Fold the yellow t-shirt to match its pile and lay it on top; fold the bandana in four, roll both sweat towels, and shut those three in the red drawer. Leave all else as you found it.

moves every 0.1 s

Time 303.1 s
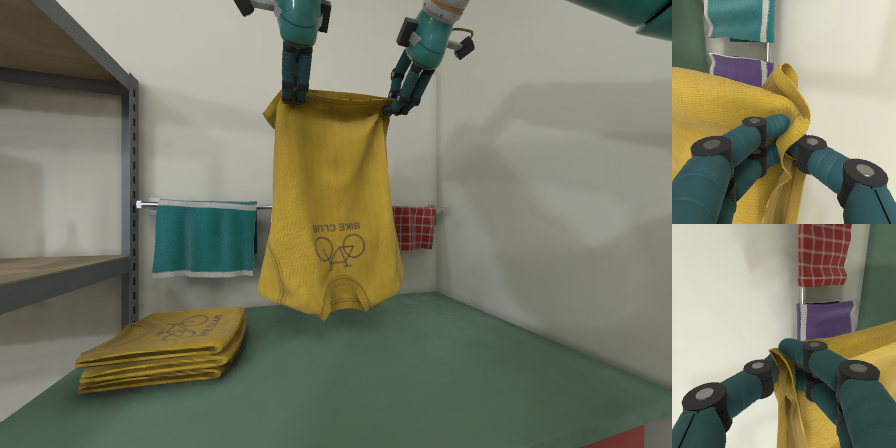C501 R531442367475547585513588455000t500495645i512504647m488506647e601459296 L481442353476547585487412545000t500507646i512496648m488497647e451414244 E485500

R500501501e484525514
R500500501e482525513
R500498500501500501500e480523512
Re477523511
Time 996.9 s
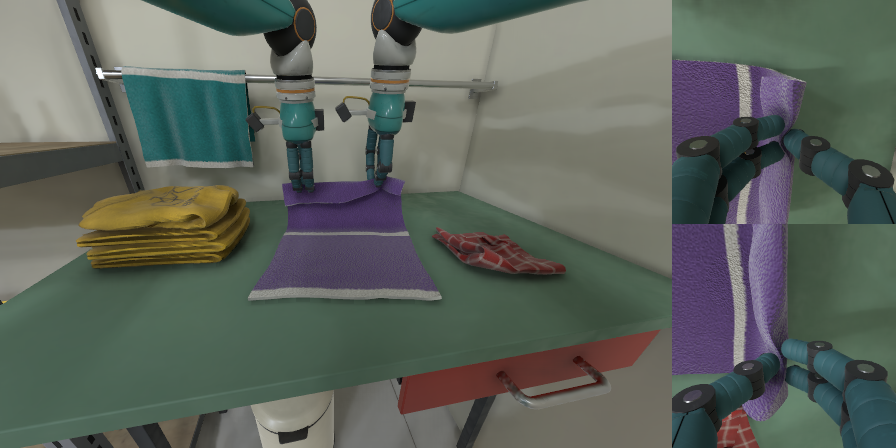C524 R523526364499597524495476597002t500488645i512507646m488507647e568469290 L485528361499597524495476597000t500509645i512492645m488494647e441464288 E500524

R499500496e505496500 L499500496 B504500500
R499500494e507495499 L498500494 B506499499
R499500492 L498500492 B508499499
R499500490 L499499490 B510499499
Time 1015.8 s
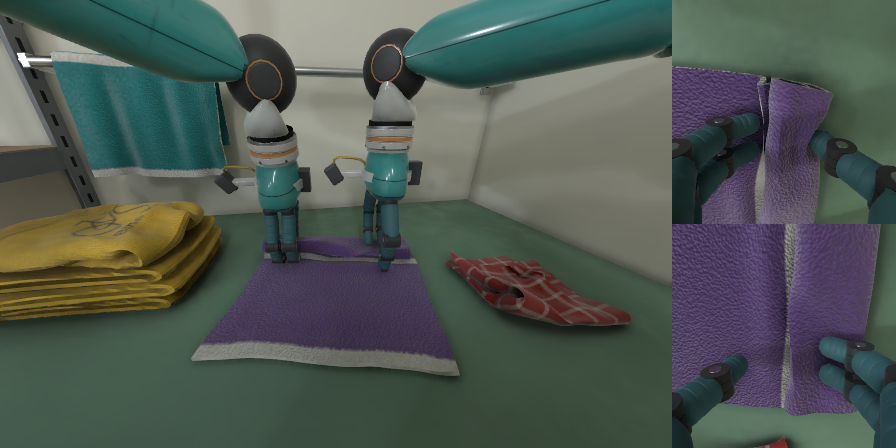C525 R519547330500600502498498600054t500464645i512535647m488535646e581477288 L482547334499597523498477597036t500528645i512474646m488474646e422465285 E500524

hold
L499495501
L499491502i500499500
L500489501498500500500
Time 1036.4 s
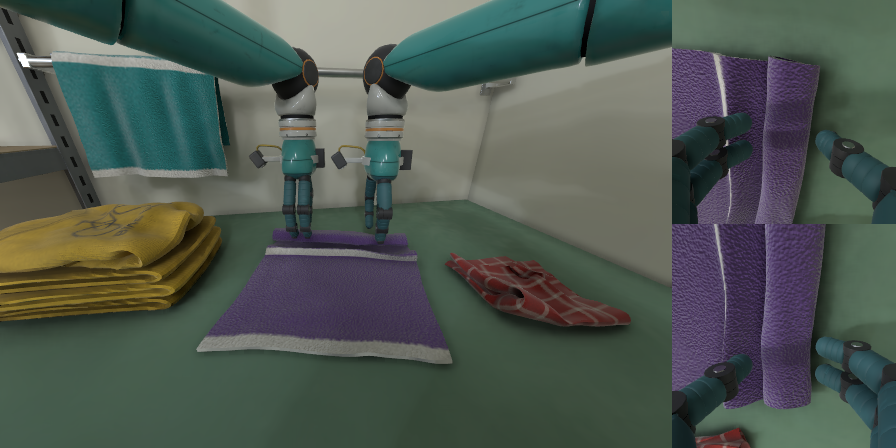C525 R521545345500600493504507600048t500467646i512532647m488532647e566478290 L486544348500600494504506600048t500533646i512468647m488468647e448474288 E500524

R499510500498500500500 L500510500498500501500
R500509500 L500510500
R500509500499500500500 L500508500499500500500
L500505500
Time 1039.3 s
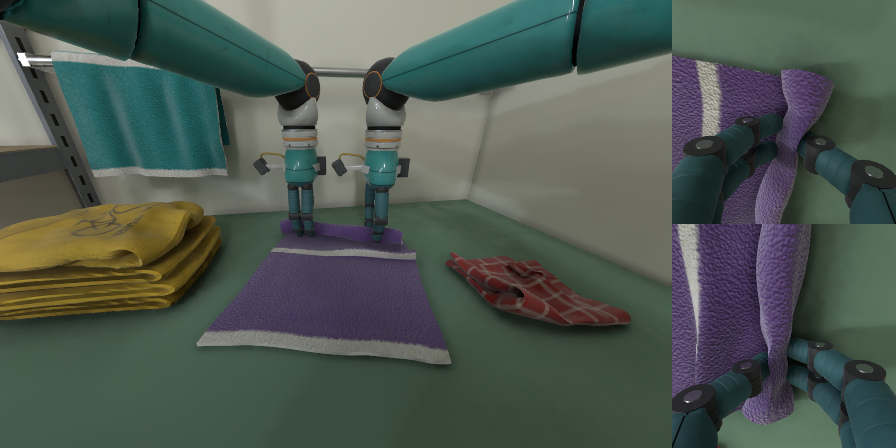C525 R521548350500600500504500600006t500485647i512508648m488508648e564479290 L486547352500600500504500600006t500513647i512492649m488488648e450476288 E500524

Ri500496498m500496498 Lt500492497i500507497m500507498
R500501500501500499500t500510496i500494497m500492497 L500500501501500500500t500488495i500510495m500511496
R500500501506500499500t500514494i500491495m500489496 L500498501506500500500t500485493i500512494m500512495e485491501
R500497502510500500500t500516493i500489495m500488495 L500497501510500500500t500486494
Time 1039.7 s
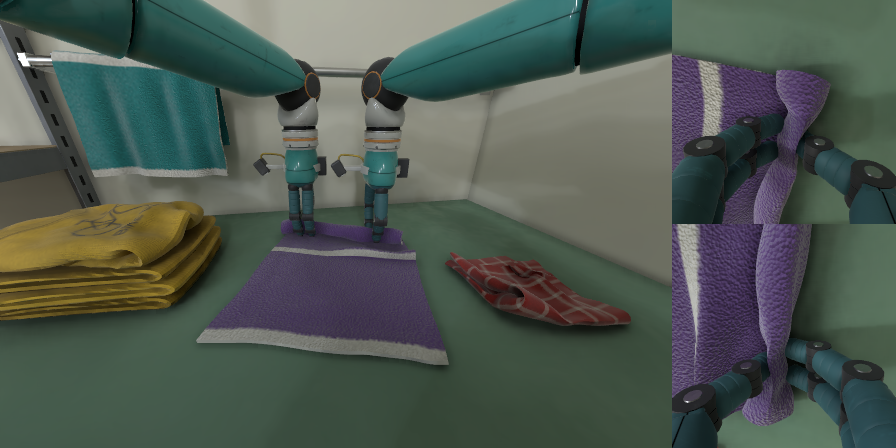C525 R521549350500600503504497600004t500486647i512507647m488507648e566479290 L486547352500600504504496600004t500512646i512492648m488490647e448475288 E500524

R501497502512500500500 L499496501512500499500
R501500502512500499500 L500498500512500499500
R500499503512500499500 L500497500512500499500
R500498503512500500500 L500497500512500499500
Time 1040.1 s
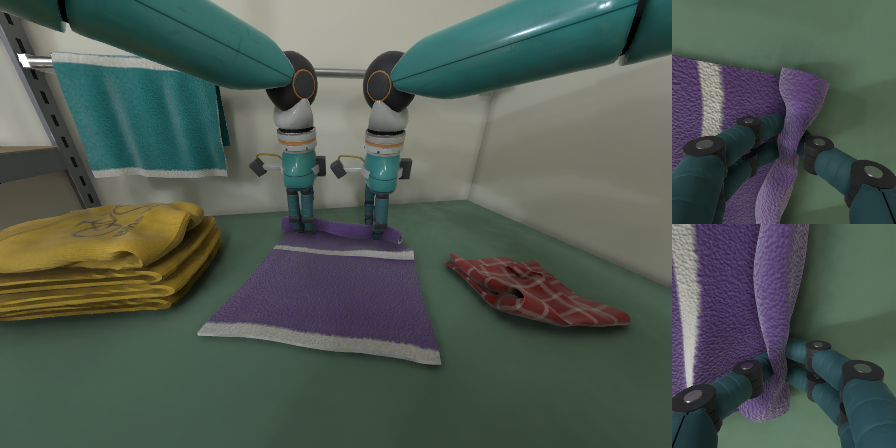C525 R521548351501598521504479598003t500487646i512506647m488507647e574477289 L486546353500598522504478598003t500512646i512493648m488490647e437470288 E500524

R501499502512500500500 L500498500512500499500e484488499
R501499500512500500500 L500498499512500499500
R500499499513500500500 L500499498512500499500
R500498499513500499500 L500498499513500499500
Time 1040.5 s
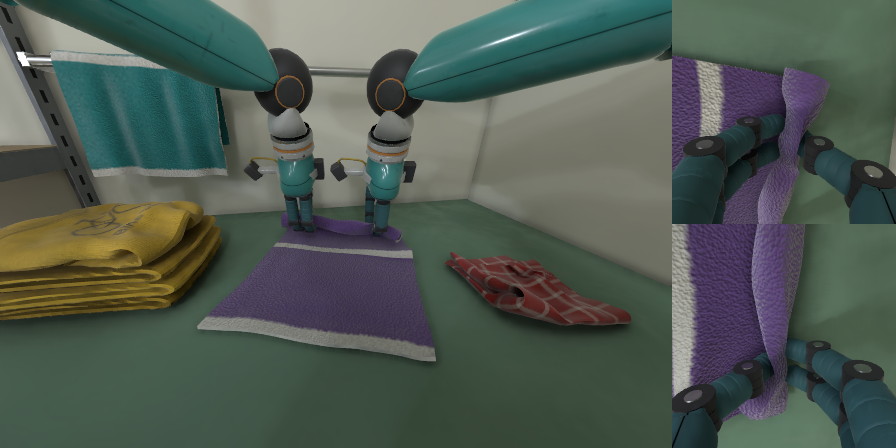C525 R522546352501592539504461592003t500487646i512507647m488507647e581476288 L486545353501592539504461592003t500512646i512493647m488491647e430465287 E500524

R500500498512500499500e507497498 L500500498512500499500
R500500498511500500500 L500500498511500499500
R500500499507500500500 L500500498507500500500
hold
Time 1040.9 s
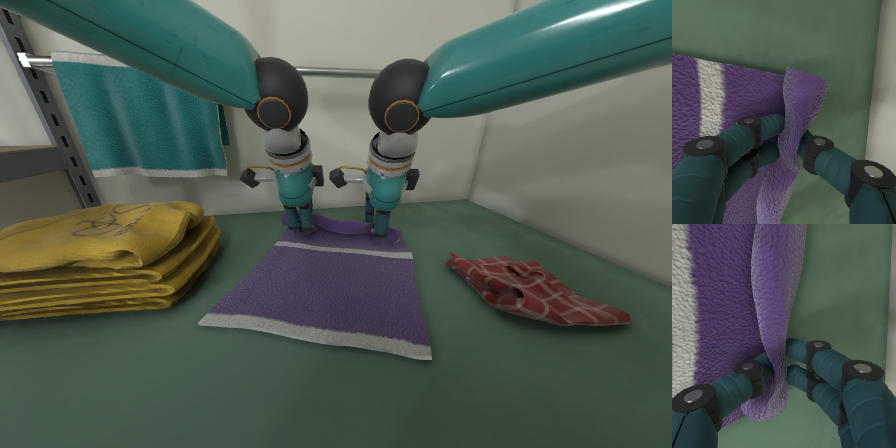C524 R522546352502585553503447585003t500487646i512507648m488507647e584475287 L486545352502585553503447585003t500512646i512493647m488491647e427464286 E500524

hold
hold
hold
L500500500
hold
hold
hold
hold
R500500500
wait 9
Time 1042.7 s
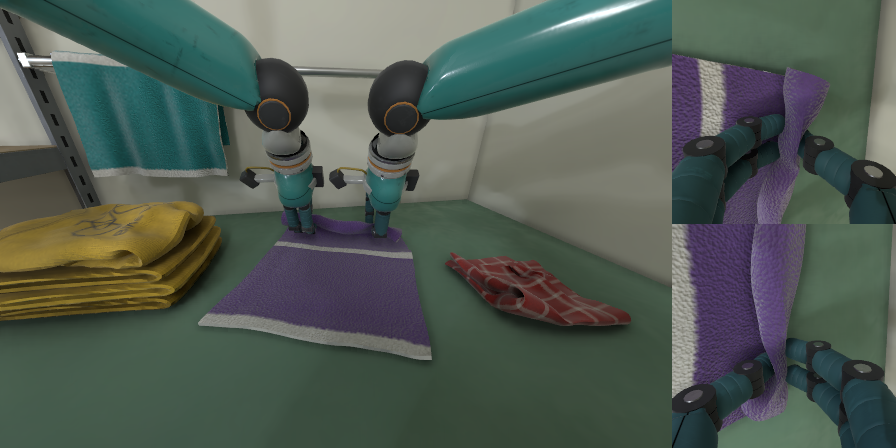C525 R521546352502585553503447585003t500487646i512507648m488507647e583476287 L486545352502585553504447585003t500512646i512493647m488491647e427464286 E500524

R500500503501500500500
R500500505 L500500500501500500500
R500501506502500500500 L500500500502500500500
R500500506 L500501500502500499500
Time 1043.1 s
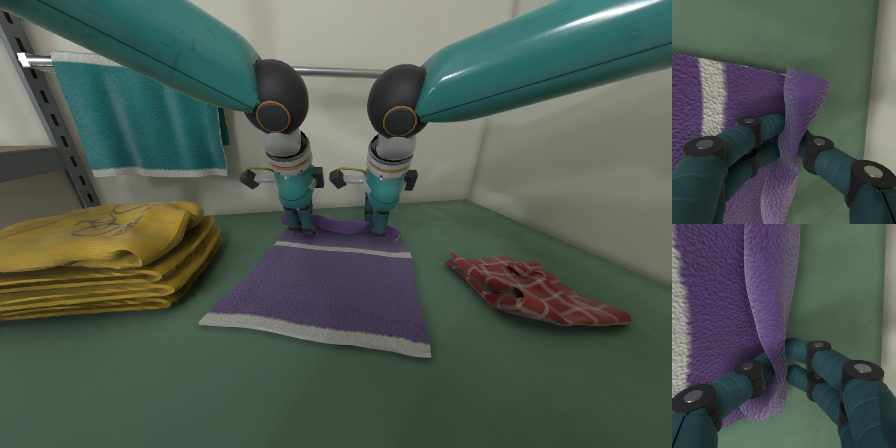C525 R521546354502584555503445584003t500487646i512507648m488507647e583476287 L486545352502584555504445584003t500512646i512493647m488491647e427464286 E500524

R500500506502500500500 L500501500502500499500
R500500506502500500500 L500500499502500500500
R501501506502500500500 L500500499
R501501506 L500501500502500500500
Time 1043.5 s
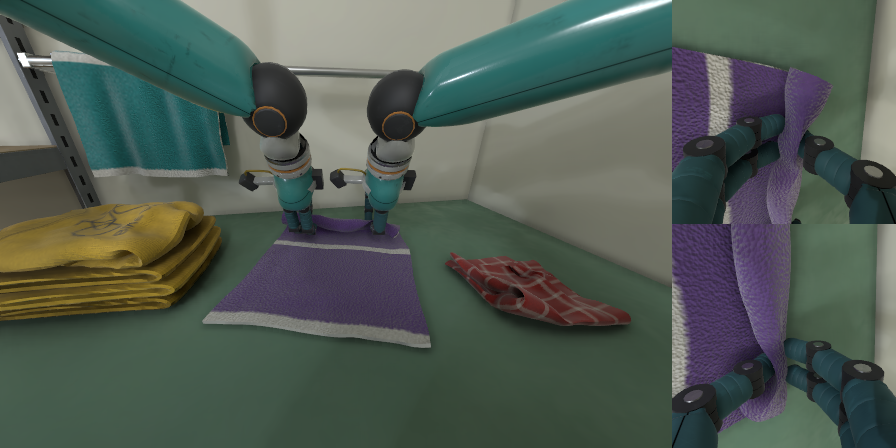C525 R522546357502582557503443582003t500487646i512507648m488507648e582477288 L486545352502582557503443582003t500512646i512493647m488491647e427464286 E500524

R500500504501500500500
hold
R500500500
hold
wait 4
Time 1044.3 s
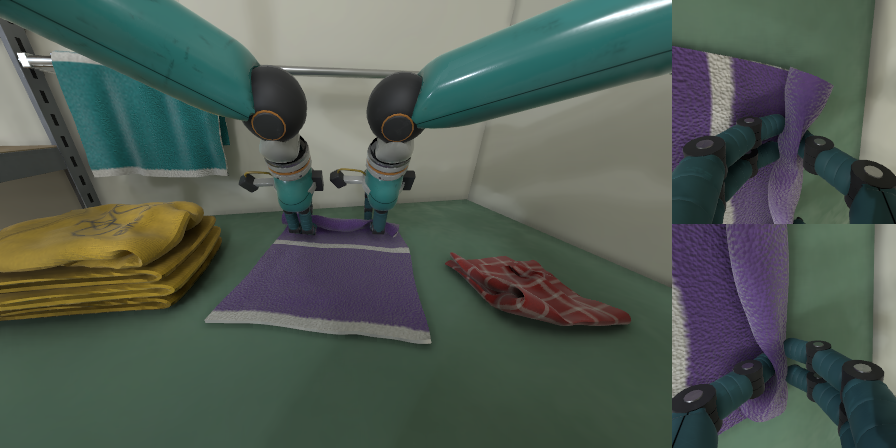C525 R522547357502582557503443582003t500487646i512507648m488507648e582477288 L486545352502582558503442582003t500512646i512493647m488491647e426465286 E500524

R500500497503502499500 L499500500503502500500
R500501494506504499500 L499501500506504500500
R499501493508505500500 L499501500507505499500
R500500494509505500500 L500501500508505499500
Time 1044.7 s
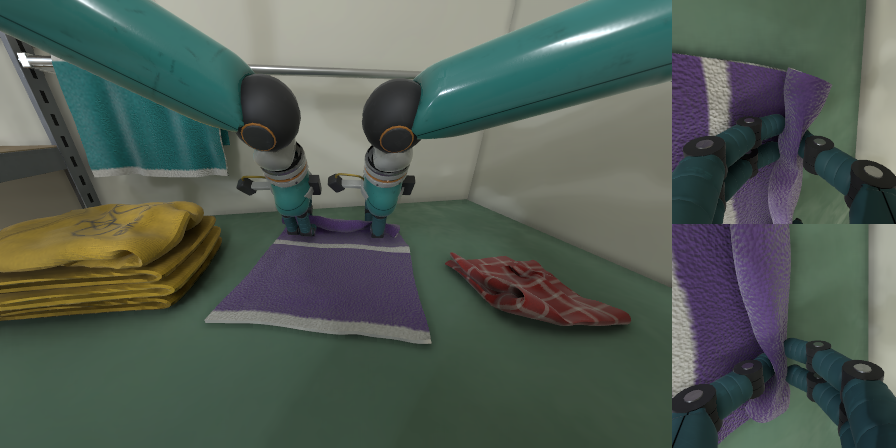C525 R522547355505578563507437577003t500487646i512507648m488507648e582478288 L486545353506578563507437577003t500512646i512493647m488491647e424466285 E500524

R500501494508503499500 L499501500508503499500e494503499
R499502493507501499500e499502500 L499502499507501499500
R499502493506501499500 L499501499507500499500
R499501494506500499500 L500501499506500499500
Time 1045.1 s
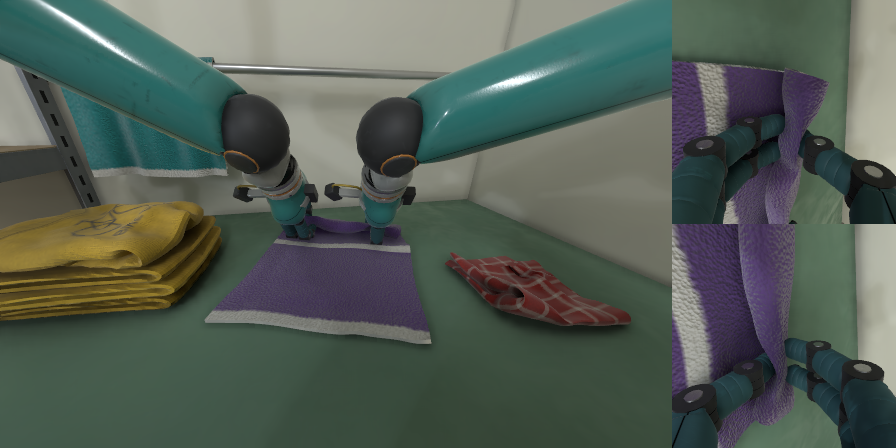C525 R521547353508570571508429569002t500488646i512507648m488507648e582480287 L486545353508570571508428569003t500512646i512493647m488491647e422468285 E500524

R500503494504500499500 L500502499504500499500
R500502495502500500500 L500502499502500500500
R500501497501500500500
hold
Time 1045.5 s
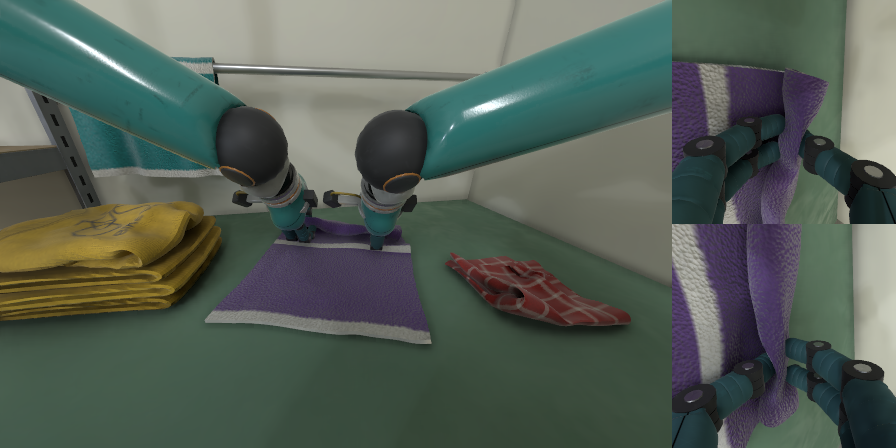C525 R521548351509567574508426566002t500488646i512507648m488507648e582481287 L486546352509567574508426567003t500512646i512494647m488491647e421469285 E500524

hold
hold
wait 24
R500499497492500501500t500512495i500491496m500490496 L499499498493500501500t500488495i500508497m500508497
R500498494485500502500t500505497i500498497m500498497 L499498496485500502500t500495497i500501498m500501499
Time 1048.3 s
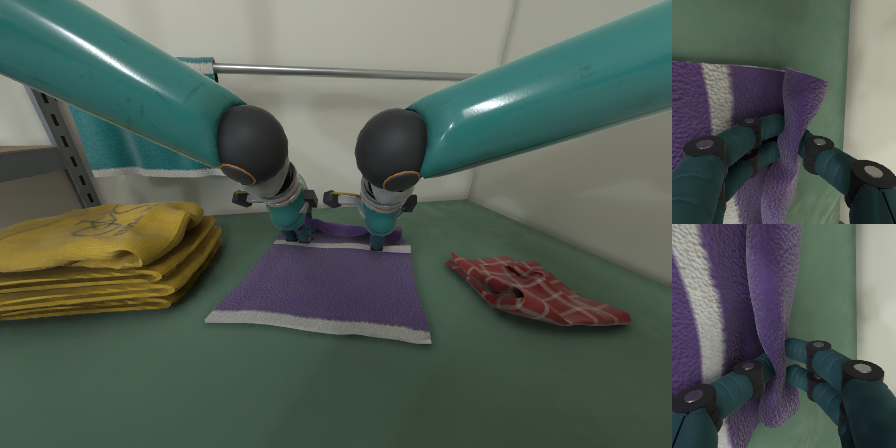C525 R521548350508570571508429570003t500488646i512507648m488507648e583480287 L485546352508570571508429570003t500513646i512493647m488491647e422468285 E500524

R500497496482500502500t500498499i500506499m500506499 L500496498482500503500t500502498i500493499m500495499
R500500498481500502500t500495499i500509499m500509499 L500499499482500503500t500505499i500491500m500493500
R500500499481500502500t500495500i500509500m500508500e494491502 L500499500482500502500t500505500i500491500m500493500
R499500499482500502500t500496500i500506500 L500500500482500502500t500504500i500495500
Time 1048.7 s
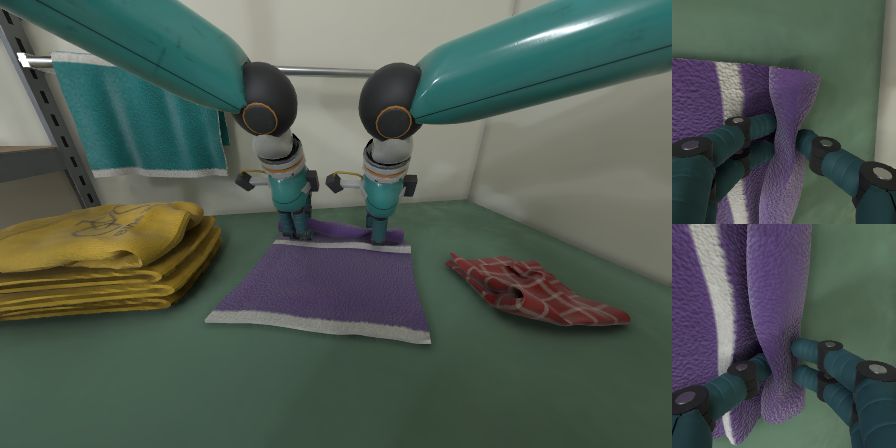C525 R521548348506587549510451587015t500483645i512515647m488515647e582476288 L485546351505587549510450586015t500517645i512485647m488485647e426462286 E500524

R498499500483500502500t500499500i500502500m500502500 L501500500482500502500t500501500i500498500m500499500
R500501500484500502500 L500502499483500502500
R500500501486500502500i500499500m500499500 L500502499486500502500
R500500501488500502500 L500501500489500502500
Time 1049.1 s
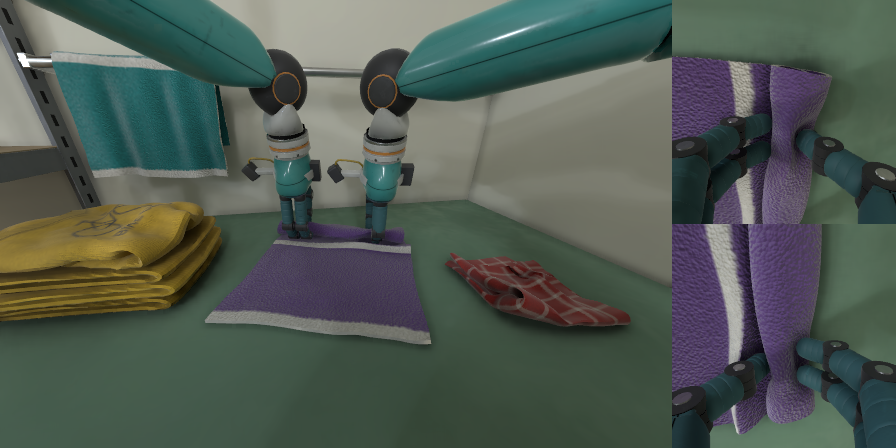C525 R521548348503596527511473596018t500482645i512517647m488517647e577476289 L485546350503596527511473596018t500518645i512483647m488483647e432465287 E500524

R500500500493500501500 L500500500493500501500
hold
Li500501500
L500500500
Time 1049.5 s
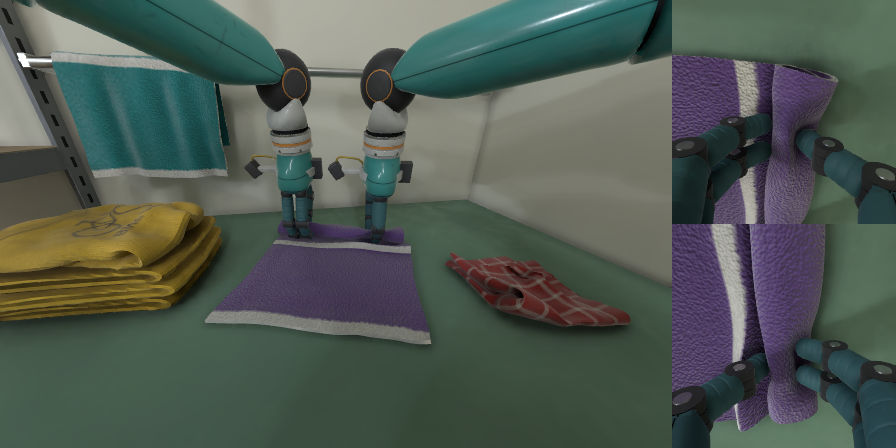C525 R521548348502598521511479597018t500482645i512517647m488516647e576477289 L485546350502598521511479597018t500518645i512483647m488483647e434466287 E500524

L500499500
R500497498 L500497498
R500493496 L499493496
R500490496 L499491496
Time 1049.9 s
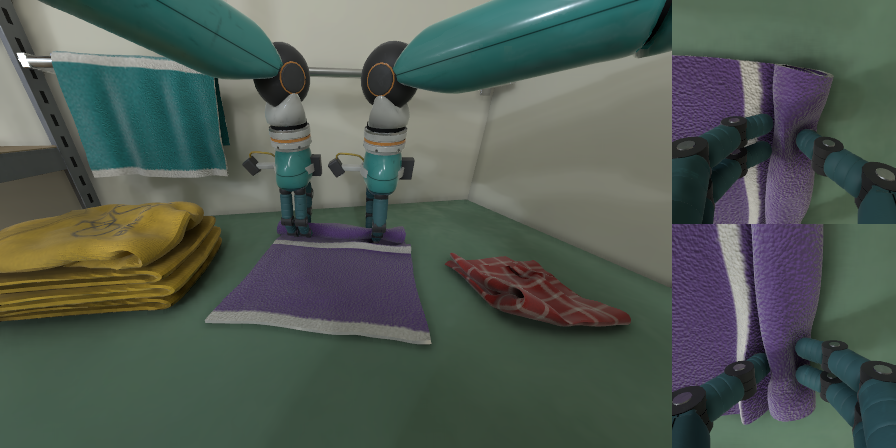C525 R521546347502598521511479597017t500482645i512517647m488516647e577476289 L485544349502598521511479597017t500518645i512484647m488483647e433465287 E500524

R499490497 L500490498
R499490499 L501490499
R500490500 L500489499
R500490500 L499490499
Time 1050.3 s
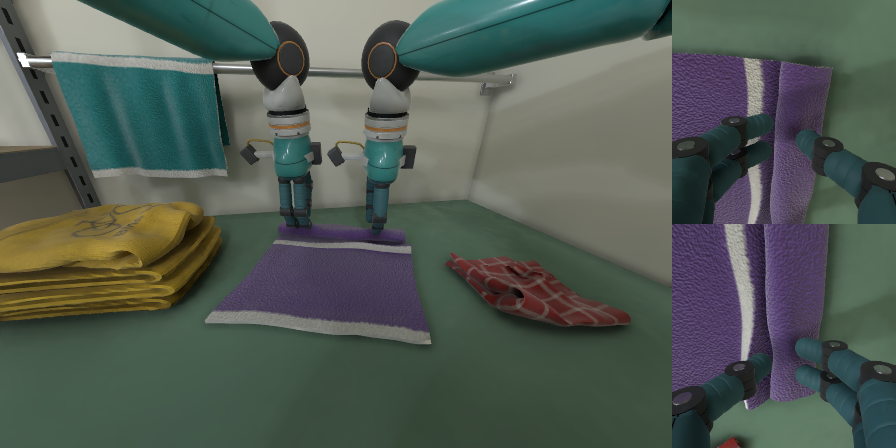C525 R521542346502598521511479597017t500482645i512517647m488516647e577474289 L485540348502598521511479597017t500518645i512484647m488483647e432462287 E500524

R500490499 L500491500e500491499
L501494500
hold
R500500501
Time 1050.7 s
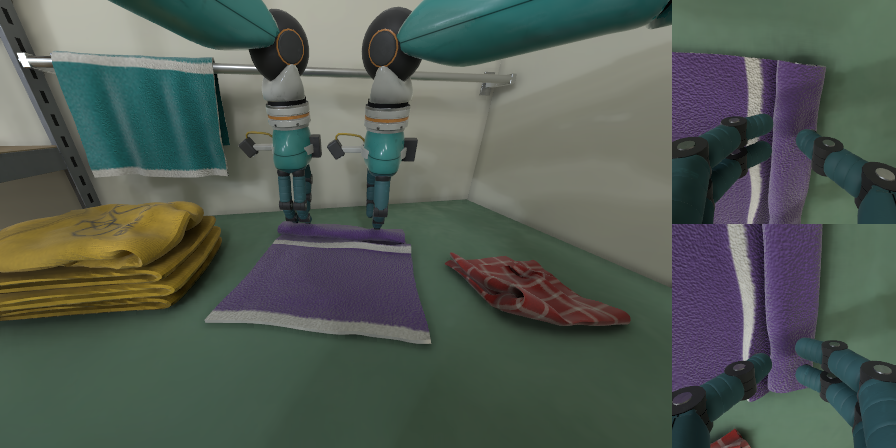C525 R521539346502598521512479597017t500482645i512517647m488516647e578472289 L485538348502598521511479597017t500518645i512484647m488483647e432460287 E500524

hold
B501500500
B508499497
B520498493
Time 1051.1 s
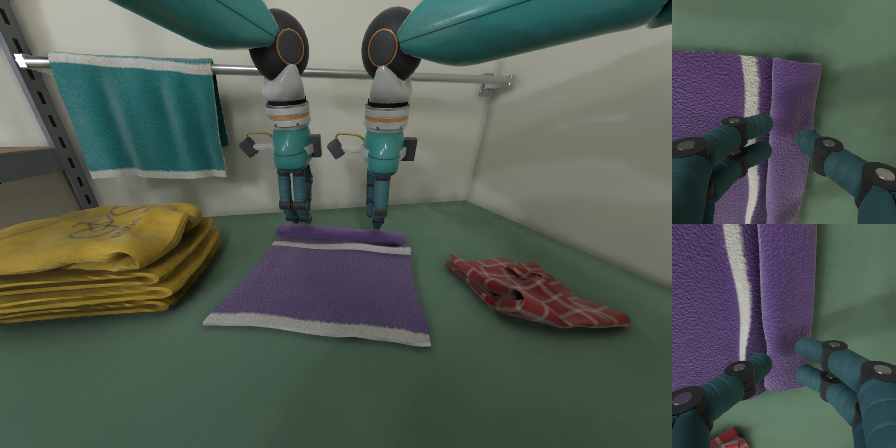C524 R521539346502598521511479597017t500482645i512517647m488516647e577473289 L485537348502598521511479597017t500518645i512484647m488483647e432460286 E500524

B526498491
B520499493
hold
hold
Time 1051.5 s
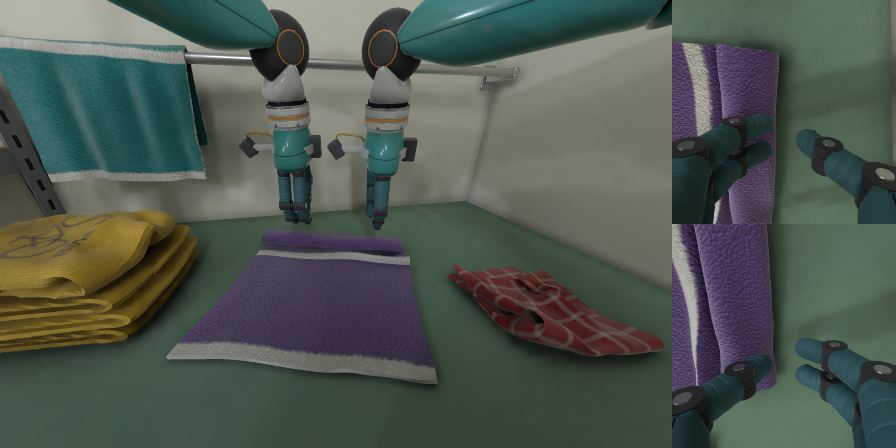C525 R521540346502598520511480597017t500482645i512517647m488516647e578472288 L485538348502598520511480597017t500518645i512484647m488483647e432460286 E500524

hold
hold
R501504503
hold
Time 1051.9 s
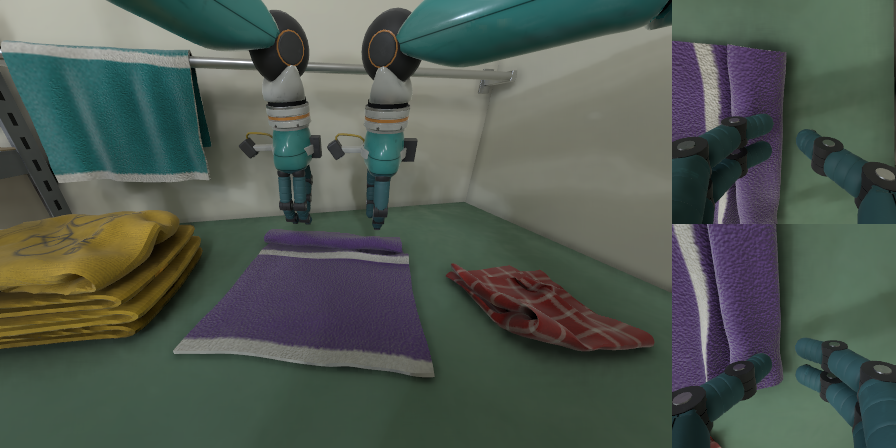C525 R521540346502598520511480597017t500482645i512517647m488516647e578472288 L485538348502598521511479597017t500518645i512484647m488483647e432460286 E500524

hold
hold
hold
hold
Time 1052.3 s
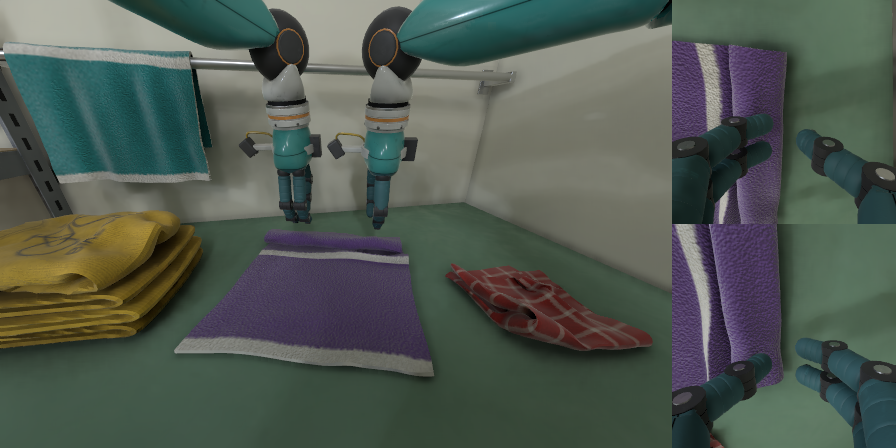C525 R521539346502598521511479597017t500482645i512517647m488516647e578472289 L485538348502598521511479597017t500518645i512484647m488483647e432460286 E500524

R497502501495500501500t500496500i500504500m500505500 L497502502496500501500t500504500i500495500m500496500
R495503500491499501500 L495503502491499501500
R494505501490499501500 L494506502489499501500m500496500
R495505502490499501500 L495506502489499502500
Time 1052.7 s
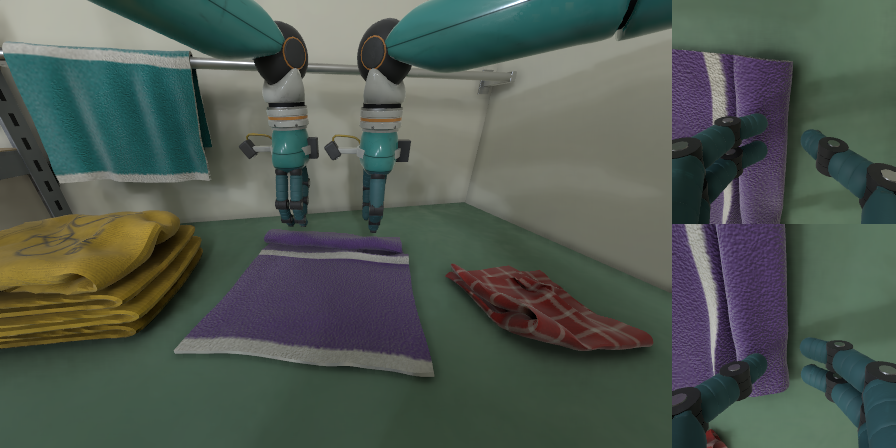C525 R519541346501600508511492599025t500478645i512520647m488521647e573474290 L483539349501600508510492599025t500522645i512479647m488480647e436463287 E500524

R497505501489499501500i500501500 L497506502490499502500
R498506501490499501500 L498507501490499501500
R498508501492499501500 L499509501492500501500
R499510501494500500500 L500510501494500501500
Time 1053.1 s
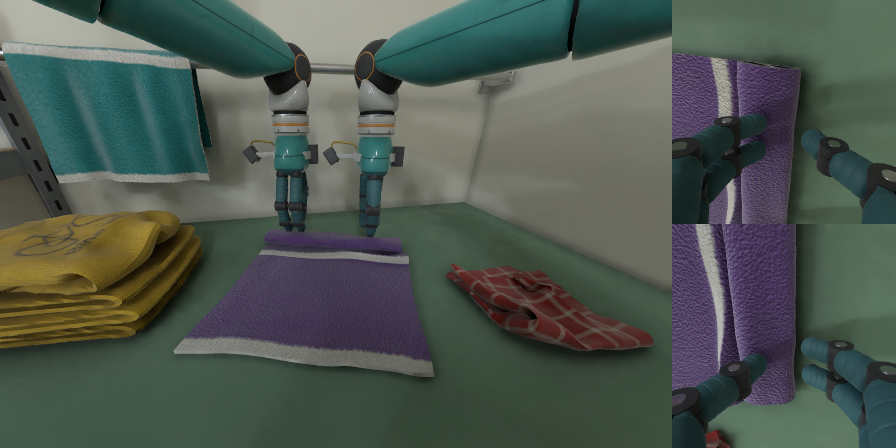C525 R518544346499600494509506599026t500478645i512521647m488521647e563477290 L483542349500600495510505599026t500522645i512479647m488479647e446470288 E500524

R500510501496500500500 L500511500496500501500
R500511500496500501500 L499510500498500501500
R500511500496500500500 L499510500499500500500
R500510500496500500500 L500509499499500500500
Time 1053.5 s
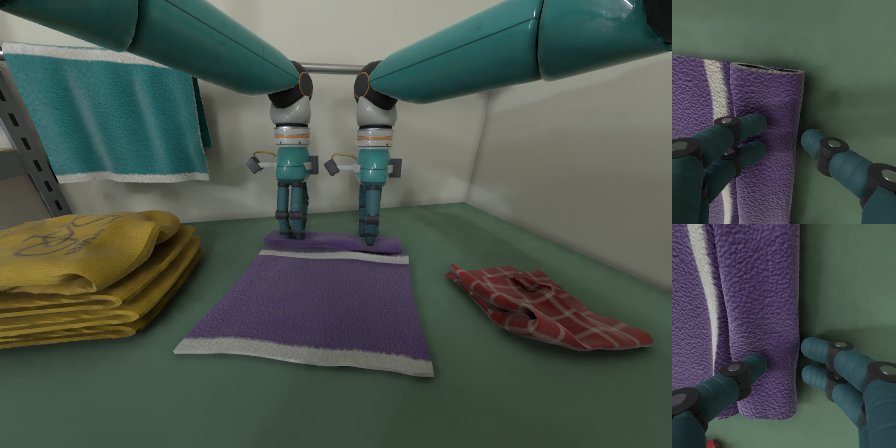C525 R518549346499599488509512599026t500478645i512521647m488521647e557480289 L482547349499600491510509599026t500522645i512479647m488479647e451475288 E500524

L500506499
R500502500
hold
Rt500499501
Rt500503501i500495500m500495500 Lt500496500i500503500m500503500
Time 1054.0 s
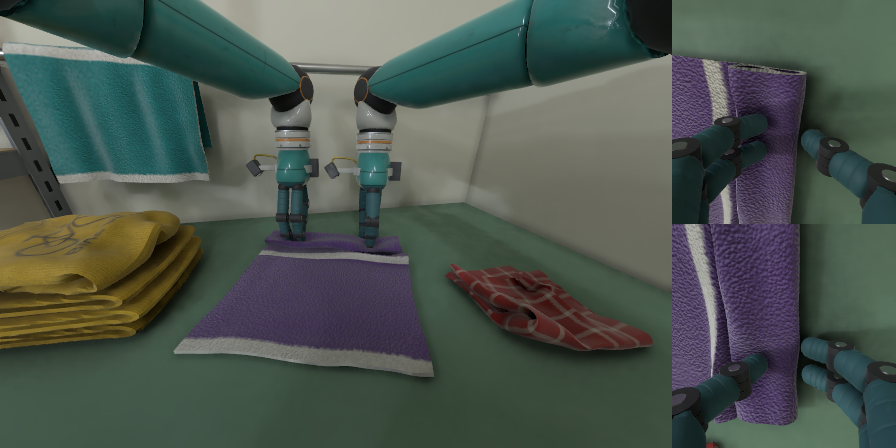C524 R518550346499599487510514599025t500479645i512521647m488521647e554481289 L483547349499600491510509599025t500522645i512480646m488480646e452476288 E500524

R500501501t500504501 Lt500495500i500504500m500504500
R500502502500500500500t500505500i500495500m500494500 L500502498t500495500i500504500m500504500
R500502502499500500500t500506500i500494500m500494500 L500502498499500500500t500495500i500504500m500504500
R500502502498500500500t500506500m500494500 L499502498498500500500t500495500i500504500m500504500
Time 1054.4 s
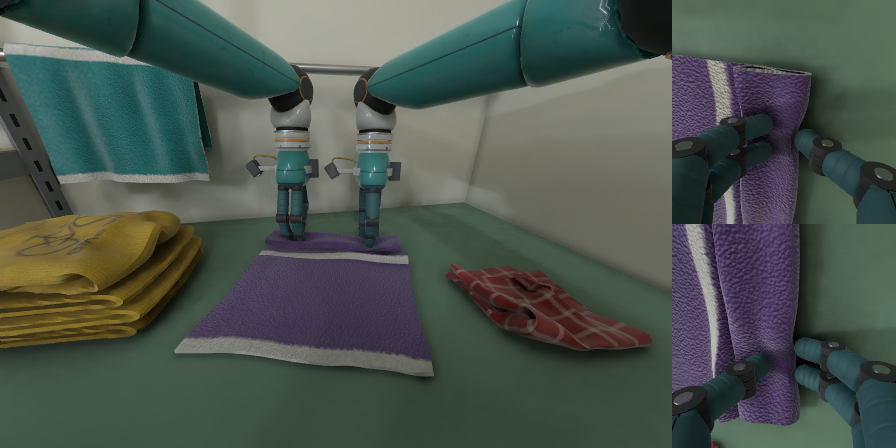C524 R518550346499599486509515598016t500482646i512515647m488515647e552481289 L482547348499599490510510599015t500516645i512484646m488484646e452476288 E500524

Rt500501500i500494500m500494500 L500503497498500500500t500495500i500504501
R500502502t500500499i500494499m500494499 L500502498t500495500i500504501m500503501
Ri500494500m500493500 L500502498t500495500i500504500m500503501
Ri500494499m500494499 L500502498t500494500i500505500m500503501
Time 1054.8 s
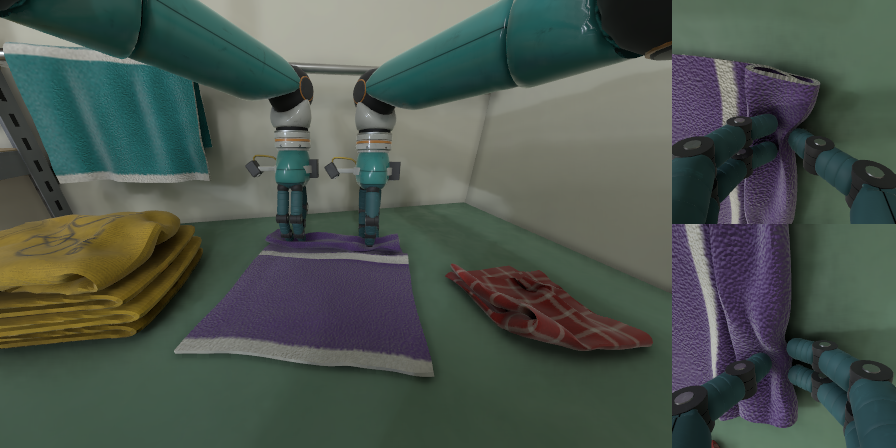C524 R518550346499599484509516598011t500482646i512510647m488510647e549481288 L482547347499599488510512599007t500512646i512488647m488488646e451476288 E500524

Ri500494500m500493500 Lt500494500i500506500m500504501
Ri500494500m500493499 Lt500493499m500505500
Rt500501500i500495500m500493499 Lt500498499i500506500m500506500
Rt500502499i500498499m500497498 L499503500i500503499m500507499
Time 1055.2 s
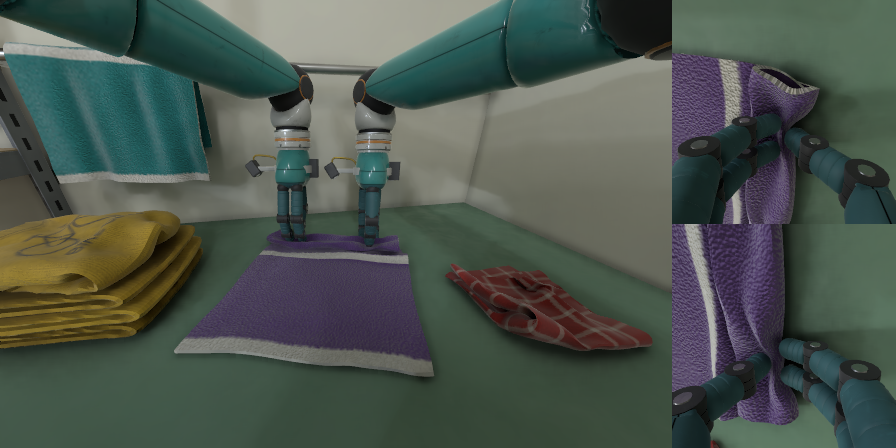C524 R518550346499599484509516598005t500482646i512504647m488503647e549481288 L483547346499599488510512599002t500510647i512490648m488490648e451476288 E500524

Rt500507498i500496498m500495498 Lt500494498i500504498m500504498
Rt500511496i500493496m500493496 Lt500489496i500507497m500506497
Rt500513495i500492496m500492496 Lt500485494i500510496m500508496
Rt500511496 Lt500485493i500511495m500510495
Rm500493497
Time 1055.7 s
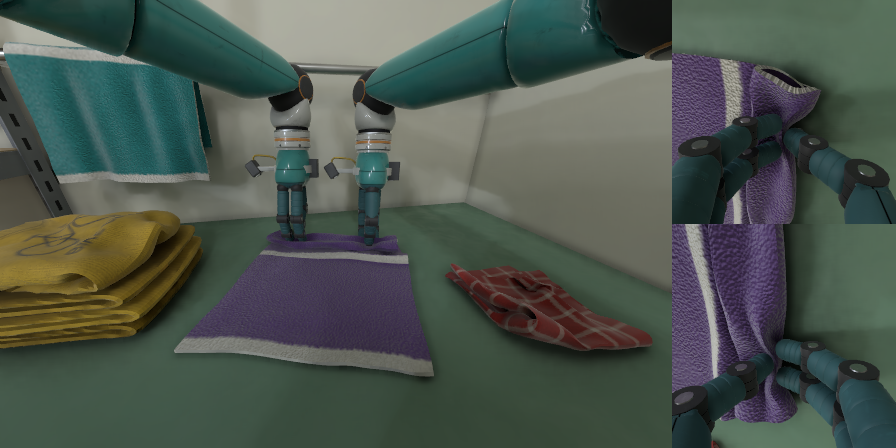C524 R518550346499599484509516598001t500484645i512502646m488501646e549481289 L483547346499599488510512599000t500508646i512491647m488491647e450476288 E500524

R501501501501500500500 L499503501501500500500m500510496
R501499501505500500500 L499501501504500500500
R501498500509500499500 L499498501507500500500i500511496
R502496499511500499500 L500497500509500499500e475483501
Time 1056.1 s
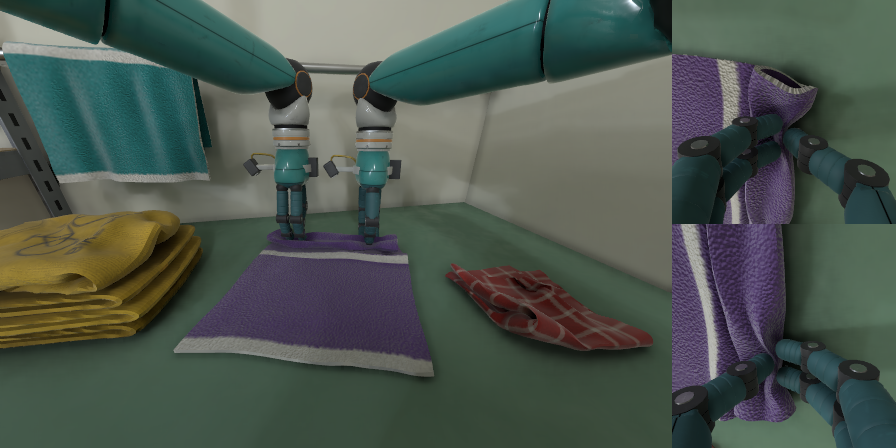C524 R518549346500600493509507599001t500484645i512502646m488501646e558481290 L482547346499600495510505599000t500508646i512491647m488491647e445473288 E500524

R501495499512501499500 L500496500510500499500
R500494498513501499500e527490499 L499494498511500499500
R500495497513500499500e524489499 L499494496512500498500
R500493496512500499500 L500493495513500498500
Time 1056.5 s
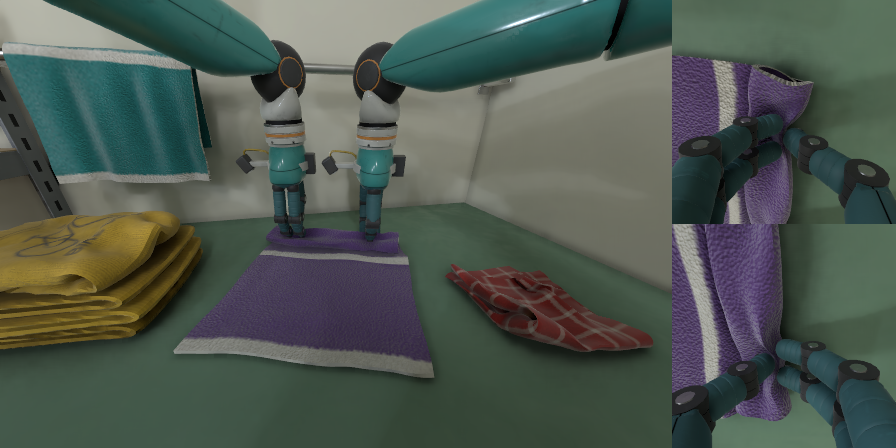C525 R518546346501599513510487599000t500484645i512502646m488502646e571477289 L482544346501599512510488599000t500508646i512491647m488491647e434465287 E500524

R500495494511500499500 L500494493512500498500
R499494493511500499500 L500493493511500498500
R499495491511500499500 L499495492511500498500
R499497490511500499500 L499496492511500498500
